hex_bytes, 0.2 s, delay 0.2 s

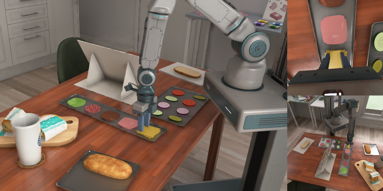R 38 694 1102, 0 100 0, 53 0 85, 34. Base. Camera 717, 2 45 89, 100 -5 0

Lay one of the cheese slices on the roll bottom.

8017FE82B800800800B0C800800800
